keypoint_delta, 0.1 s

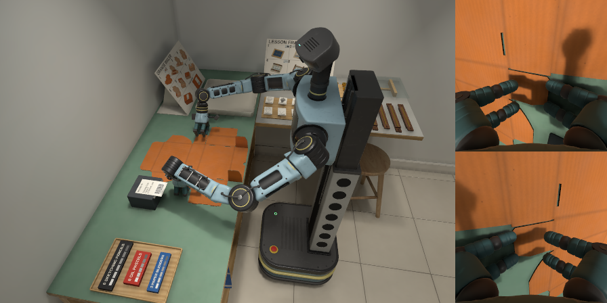R -168 1019 1200, -7 91 -41, -15 -42 -90, 35, tips 19 -27 111, 19 24 110, -19 25 110, -19 -26 111. L -219 1019 881, 6 91 41, -14 42 -90, 35, tips 19 26 111, 19 -24 110, -19 -25 110, -19 26 111. Base. Camera 1027, -2 68 73, 100 3 0

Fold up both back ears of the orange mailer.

R500479492497496488499498499t500504498i500497498m500496498r500505497 L502479508502496512500498501t500496498i500503498m500504498r500495497 B500500500
